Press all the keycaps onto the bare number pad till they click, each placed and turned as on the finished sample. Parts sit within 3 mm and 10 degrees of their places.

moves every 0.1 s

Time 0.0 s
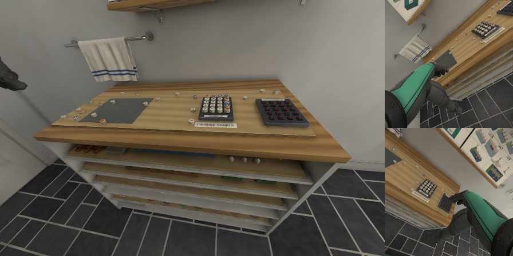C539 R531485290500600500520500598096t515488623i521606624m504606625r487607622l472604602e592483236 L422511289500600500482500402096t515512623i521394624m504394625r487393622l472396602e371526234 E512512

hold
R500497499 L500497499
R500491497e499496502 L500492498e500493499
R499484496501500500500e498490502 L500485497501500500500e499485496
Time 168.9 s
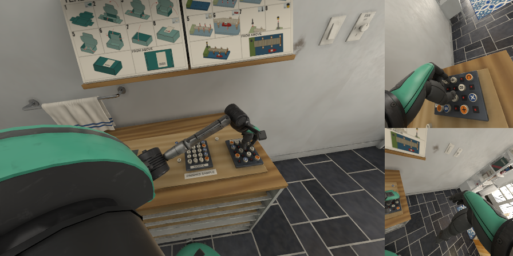C541 R584499291500600500569500573096t515488623i521606624m504606625r487607622l472604602e598498208 L552617347493600496413492452015t515472624i515429627m506456574r490460566l479461560e458589311 E543534

L459491494503476497500i500503499
L442491492504466496500i500504499
L432492490504459496500
L427495490503454497500
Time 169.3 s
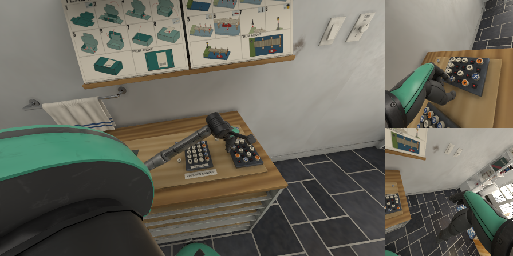C541 R584499291500600500569500573096t515488623i521606624m504606625r487607622l472604602e599498208 L529613345500600499445499416013t515472624i515433626m506456574r490460566l479461560e440592304 E543534

L426497491502453499500
L426500492500453500500
L426501492500453501500i500501500
L425504492499453501500
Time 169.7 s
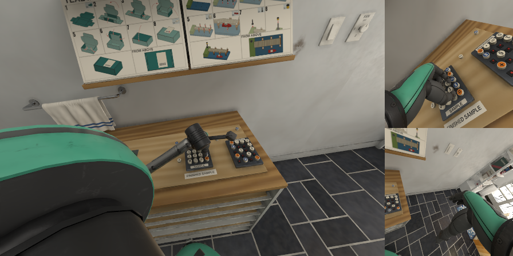C541 R584499291500600500569500573096t515488623i521606624m504606625r487607622l472604602e599498208 L499613342501600500507500400013t515472624i515433626m506456574r490460566l479461560e426594290 E543534

L427507492499454501500
L435509493499459501500
L447508494500467502500
L466506496500478502500
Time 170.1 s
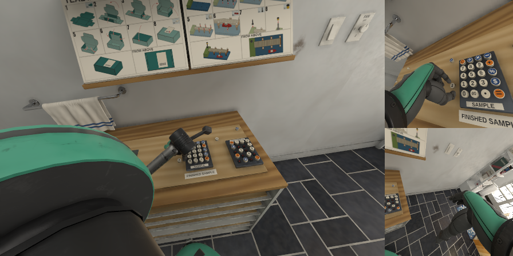C541 R584499291500600500569500573096t515488623i521606624m504606625r487607622l472604602e599498208 L475616340501600500555500417013t515472624i515434626m506456574r490460566l479461560e420596276 E543534

L481504498500488501500
hold
hold
L500500500
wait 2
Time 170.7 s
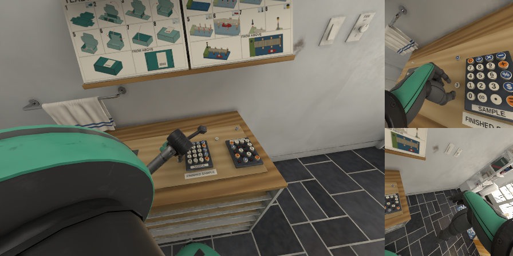C541 R584499291500600500569500573096t515488623i521606624m504606625r487607622l472604602e599498208 L472617339500600500561500420013t515472624i515434626m506456574r490460566l479461560e420596274 E543534

L499508505
L498517509
L498522508e497499498
L499519504e496498497
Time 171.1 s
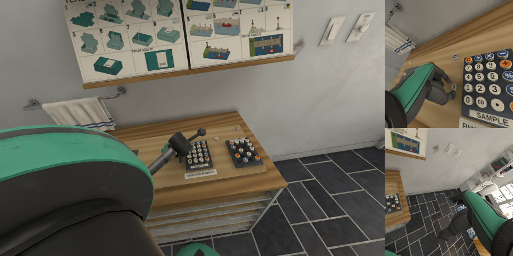C541 R584499291500600500569500573096t515488623i521606624m504606625r487607622l472604602e598498208 L471623342500600500561500421013t515472624i515434626m506456574r490460566l479461560e419596273 E543534

L500514502
L500509501
hold
hold
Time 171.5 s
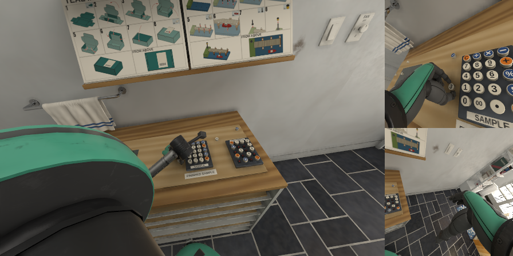C541 R584499291500600500569500573096t515488623i521606624m504606625r487607622l472604602e599498208 L471626342500600501561500420013t515472624i515434626m506456574r490460566l479461560e419596272 E543534

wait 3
Lt500496500i501506500
L500500499
Lt500496500i501507499
Lt500496500i501508499
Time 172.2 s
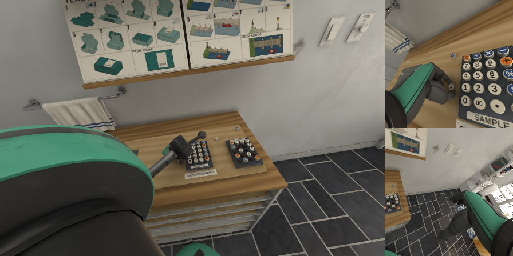C541 R584499291500600500569500573096t515488623i521606624m504606625r487607622l472604602e599498208 L471626342500600501561500420008t515469624i515437626m506456574r490460566l479461560e419596272 E543534

L500495500t500499500i500504499
L500489499t501495499i501507498m500500499r500500499l500499499
L500482500t501491497i501510497m500500497r500500497l501500497
L500480500t501494498i501505498
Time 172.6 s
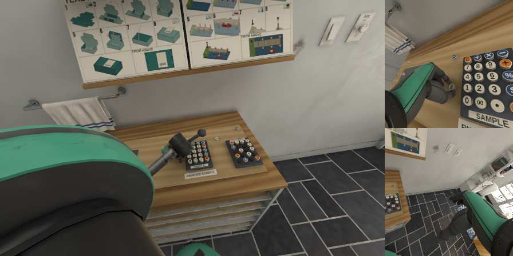C541 R584499291500600500569500573096t515488623i521606624m504606625r487607622l472604602e599498208 L471623342500600500561500421006t515469624i516440625m506456573r490460565l479461558e419596273 E543534

L501484502500503500500t500496499i500504499m500500497r500500497l501500497
L504490504500506500500m500500497r500500497
L513492509500516501500m500500497
L522490515500526500500m500500497r500499498l500499499
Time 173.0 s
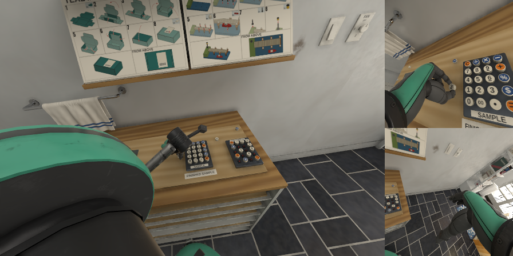C541 R584499291500600500569500573096t515488623i521606624m504606625r487607622l472604602e599498208 L474618344500600500552500415007t515469624i515440626m506456569r490460561l479461555e419595276 E543534

L531489520500537500500e489486524
L536489522500545500500t501494498i501505498l500499499
L540493521500549500500t501493498i501506498m500500498r500499499l500499499
L541497519500550500500t501492498i501507498m500500498r500499498l500499498
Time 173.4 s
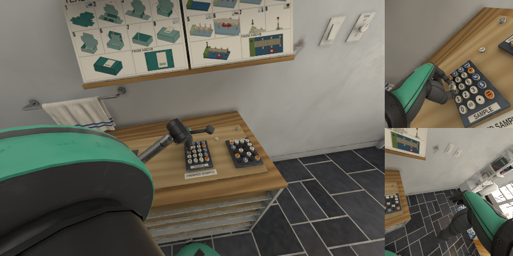C541 R584499291500600500569500573096t515488623i521606624m504606625r487607622l472604602e599498208 L487614352499600500498500400006t515469624i516440625m507456567r490459560l479460554e415589286 E543534

L542499516500550499500t501491498i501508498m500500497r500499498
L542499514500550499500t501490497i501509497r500499497l500499498
L542499511500550499500i502510497m500499498
L542500509500550499500m500499498
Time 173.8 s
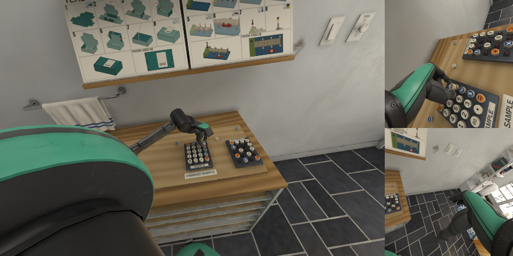C541 R584499291500600500569500573096t515488623i521606624m504606625r487607622l472604602e599498208 L504614358499600500435499424006t515468624i516440625m507456564r490458557l478458552e415581300 E543534

L543500506500550499500l500500499
L543500504500549499500
L544500501500549499500e544502529
L545501498500549499500
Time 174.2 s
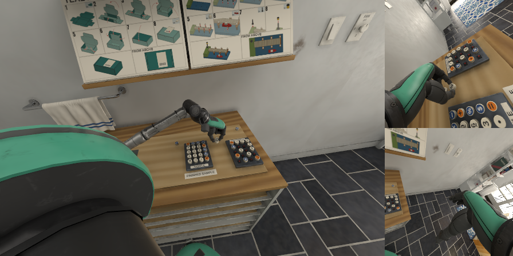C541 R584499291500600500569500573096t515488623i521606624m504606625r487607622l472604602e599498208 L521614359498600500402499482006t515468624i516440625m507455563r490458556l478458551e427577314 E543534

L546502494499550499500
L544503492500548499500
L540503491500543499500
L533502492500535499500
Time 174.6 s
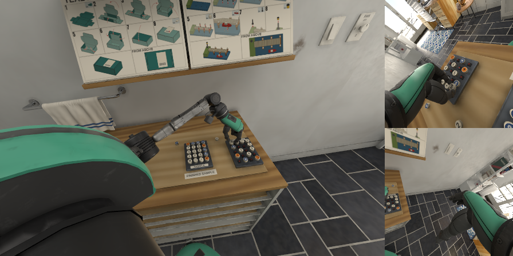C541 R584499291500600500569500573096t515488623i521606624m504606625r487607622l472604602e598498208 L539615356500600500411500546006t515468624i516440625m507455563r490458556l478458551e453578322 E543534

L521501494500523500500
L510501496501512500500
L503501499501504500500
Lt501494498i500506498r499499499
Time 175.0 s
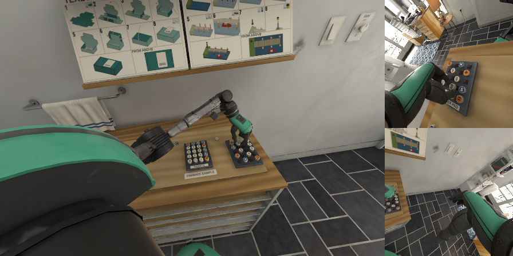C541 R584499291500600500569500573096t515488623i521606624m504606625r487607622l472604602e598498208 L545616354500600500424500565006t515468624i516440625m507455563r490458556l478458551e463576323 E543534

L500499500t501496499i500504499m500501501r499500501l501500501
Lm500501503r500501502l501501502
hold
Lm500500503r500501502l500501502
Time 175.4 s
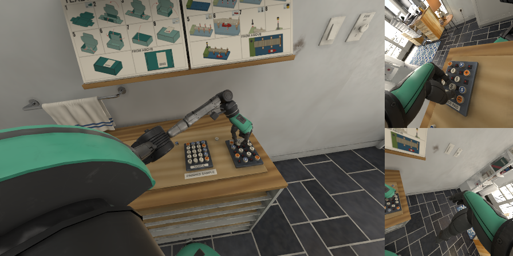C541 R584499291500600500569500573096t515488623i521606624m504606625r487607622l472604602e598498208 L545615354500600500424500565006t515469624i516439626m507456565r490458558l479459553e463576323 E543534

hold
hold
L501503499500501500500
L502507498500502500500
L503510498
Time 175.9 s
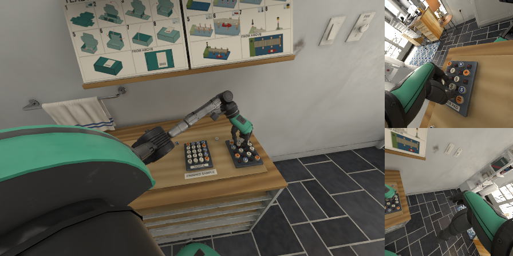C541 R584499291500600500569500573096t515488623i521606624m504606625r487607622l472604602e599498208 L545616354500600500424500565007t515469624i516439626m507456567r490459559l478460554e464576323 E543534

L501511499
L500510500
L500507500
hold
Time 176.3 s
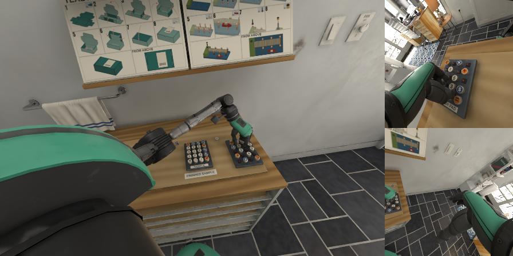C541 R584499291500600500569500573096t515488623i521606624m504606625r487607622l472604602e599498208 L546620354500600500425500566006t516469624i516439626m507456567r490459559l478460554e464577322 E543534

L500502500
hold
Lt499495499i501506498l501500500
Lt499494499i501507498m500500499
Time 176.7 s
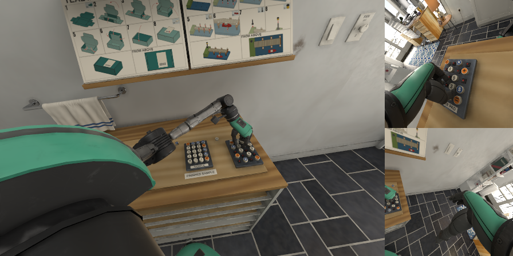C541 R584499291500600500569500573096t515488623i521606624m504606625r487607622l472604602e599498208 L546621354500600500425500566006t516469624i516439626m507456567r490459559l478460554e464577322 E543534

Lt498493498i501508498r500499499l501499499
Lt498492498i501508498m500500498r500499498l500499498
Lt499491497i501509497m500499497
Lt500490497i502510497r500499498
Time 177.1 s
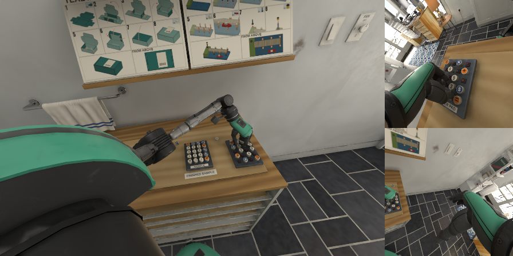C541 R584499291500600500569500573096t515488623i521606624m504606625r487607622l472604602e599498208 L546621354500600500425500566006t515468624i515440626m507455565r490458558l478459552e464577322 E543534

L500500500t500495499i501505499m500500499r500500499
L500499500t500501500i500500501m500500502r500500501l500500501
Li500499500
L500498500t500502500i500499499m500500502
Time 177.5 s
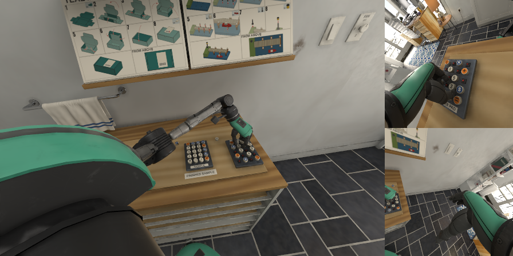C541 R584499291500600500569500573096t515488623i521606624m504606625r487607622l472604602e599498208 L546620354500600500425500566008t516469624i516438626m507455565r490458558l478459553e464577322 E543534

L500496500t500502500i500498499m500501501
L500491500t500503500i499497500m500501500
L499489501501500501500t500503500
L496489504503500504500i500497500m500500501r500501501l501500501
